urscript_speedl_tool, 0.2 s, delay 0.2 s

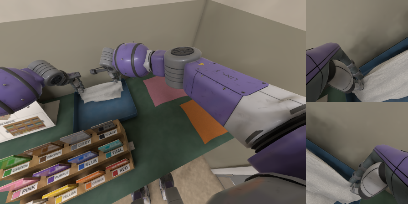R -228 432 468, 0 100 2, -40 -2 92, 0, tips 15 36 123, 22 49 125, 4 47 125, -12 47 122. L -404 431 393, 0 100 1, 40 1 -91, 0, tips 14 -37 126, 21 -53 126, 4 -51 126, -12 -47 122. Base. Head -15 55. Camera 540, 0 82 57, 100 0 0

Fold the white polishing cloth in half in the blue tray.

speedl(in_tool([0.012, -0.045, 0.003, 0.00, 0.00, 0.00]), a=5) # right
rq_move(255) # right
set_thumb([0.000, 0.000, 0.000]) # right
set_index([0.000, 0.000, 0.000]) # right
set_middle([0.000, 0.000, 0.000]) # right
set_ring([0.000, 0.000, 0.000]) # right
speedl(in_tool([-0.013, 0.045, 0.003, 0.00, 0.00, 0.00]), a=5) # left
rq_move(255) # left
set_thumb([0.000, 0.000, 0.000]) # left
set_index([0.000, 0.000, 0.000]) # left
set_middle([0.000, 0.000, 0.000]) # left
set_ring([0.000, 0.000, 0.000]) # left
set_base([0.000, 0.000, 0.00])
set_head([0.00, 0.00])
